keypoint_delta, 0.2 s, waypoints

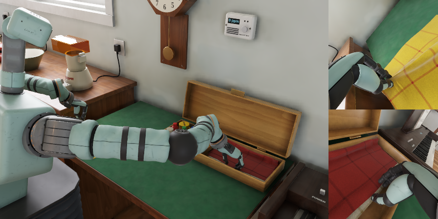R 258 705 956, 8 95 29, 87 8 -48, 26, tips 13 21 105, 18 59 105, 3 60 105. L -367 665 1230, 0 100 0, -66 0 -75, 0, tips 13 -28 104, 18 -40 105, 3 -38 105. Base. Camera 733, 0 45 89, 100 0 0

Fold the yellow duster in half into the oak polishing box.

R500500500495500501503501497t500499500i500500500m500500500 L500500500500500500500500500t504467483i495523487m502511493 B500500500
